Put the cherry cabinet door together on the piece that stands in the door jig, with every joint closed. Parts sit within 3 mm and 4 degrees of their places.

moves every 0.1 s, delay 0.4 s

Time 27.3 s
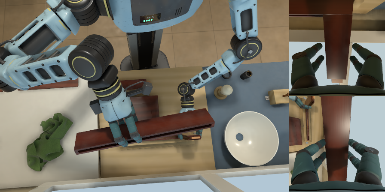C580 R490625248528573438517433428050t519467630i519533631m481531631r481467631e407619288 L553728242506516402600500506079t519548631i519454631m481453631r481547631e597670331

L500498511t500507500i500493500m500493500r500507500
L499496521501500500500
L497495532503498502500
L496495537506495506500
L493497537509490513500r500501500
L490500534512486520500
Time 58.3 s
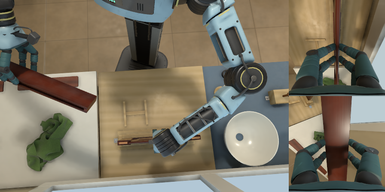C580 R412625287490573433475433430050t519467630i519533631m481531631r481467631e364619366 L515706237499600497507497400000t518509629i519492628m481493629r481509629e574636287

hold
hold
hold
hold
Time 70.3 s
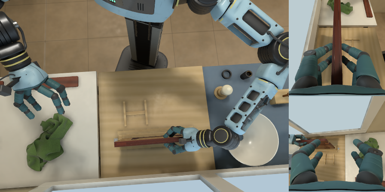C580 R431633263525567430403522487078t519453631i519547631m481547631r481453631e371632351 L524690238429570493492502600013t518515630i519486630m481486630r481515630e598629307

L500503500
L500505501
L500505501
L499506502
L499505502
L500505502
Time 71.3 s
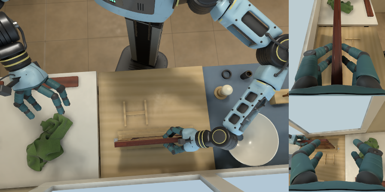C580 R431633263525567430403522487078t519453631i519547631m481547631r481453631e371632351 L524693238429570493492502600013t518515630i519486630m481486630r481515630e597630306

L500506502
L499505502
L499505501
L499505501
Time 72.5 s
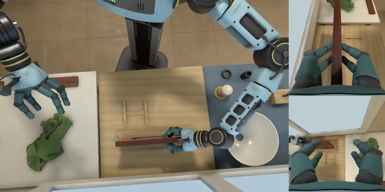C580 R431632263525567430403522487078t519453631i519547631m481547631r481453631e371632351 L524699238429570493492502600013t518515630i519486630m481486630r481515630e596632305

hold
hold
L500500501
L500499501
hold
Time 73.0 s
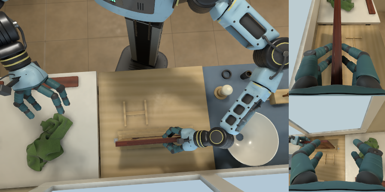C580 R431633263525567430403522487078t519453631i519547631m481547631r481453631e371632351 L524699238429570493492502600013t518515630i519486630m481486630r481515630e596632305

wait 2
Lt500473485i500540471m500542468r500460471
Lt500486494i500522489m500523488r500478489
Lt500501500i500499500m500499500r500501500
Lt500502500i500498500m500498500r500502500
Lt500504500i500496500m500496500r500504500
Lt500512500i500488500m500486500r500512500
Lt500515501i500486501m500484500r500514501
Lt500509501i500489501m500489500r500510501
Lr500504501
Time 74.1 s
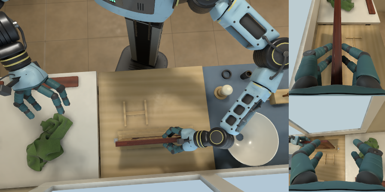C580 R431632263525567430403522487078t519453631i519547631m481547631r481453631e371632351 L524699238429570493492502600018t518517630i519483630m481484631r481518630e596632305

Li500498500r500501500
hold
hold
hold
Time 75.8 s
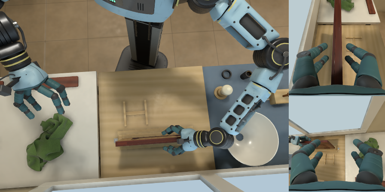C580 R431633263525567430403522487078t519453631i519547631m481547631r481453631e371632351 L524699238429570493492502600044t518530631i519470631m481470631r481530631e596632305

L516463506500500497500
L522465513499499492500
L530470527497495485500
L537476540493491480500
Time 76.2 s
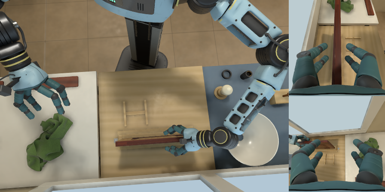C580 R431633263525567430403522487078t519453631i519547631m481547631r481453631e371632351 L527692238429570493492502600044t518530631i519470631m481470631r481530631e599629307

L538480549488487482500
L533482551485486487500
L523484545485488494500e515483569
L514487535488491498500
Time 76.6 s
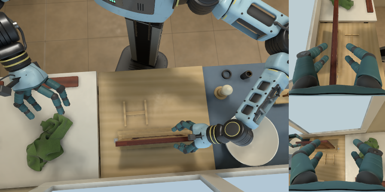C580 R431633263525567430403523487078t519453631i519547631m481547631r481453631e371632351 L536682245440579488488506599044t518530631i519470631m481470631r481530631e605623318

L506492520
L502496509
L500499503
hold
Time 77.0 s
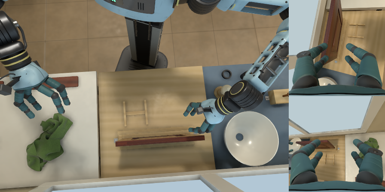C580 R431632264525567430403522487078t519453631i519547631m481547631r481453631e371632351 L546676259453581466475525594044t518530631i519470631m481470631r481530631e611617341

hold
hold
hold
hold
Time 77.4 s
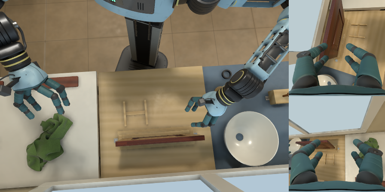C580 R431633263525567430403523487078t519453631i519547631m481547631r481453631e371632351 L546676261453580463473527593044t518530631i519470631m481470631r481530631e612616345

hold
hold
hold
hold
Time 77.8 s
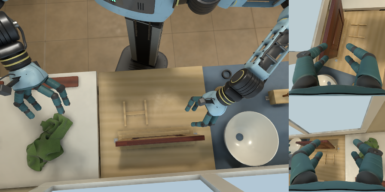C580 R431632263525567430403522487078t519453631i519547631m481547631r481453631e371632351 L546675261453580463473527593044t518530631i519470631m481470631r481530631e612616345

hold
hold
hold
hold
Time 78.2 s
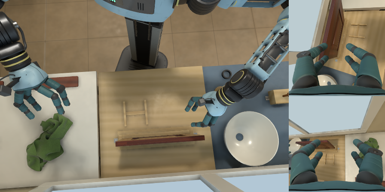C580 R431633263525567430403522487078t519453631i519547631m481547631r481453631e371632351 L546676261453580464473526593044t518530631i519470631m481470631r481530631e612616345

hold
hold
hold
hold
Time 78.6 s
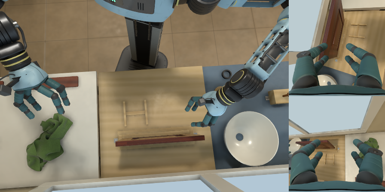C580 R431633263525567430403522487078t519453631i519547631m481547631r481453631e371632351 L546675261453580464473526593044t518530631i519470631m481470631r481530631e612616345

hold
hold
hold
hold
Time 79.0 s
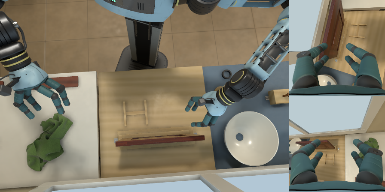C580 R431633263525567430403522487078t519453631i519547631m481547631r481453631e371632351 L546676261453580464473526593044t518530631i519470631m481470631r481530631e612616345

done
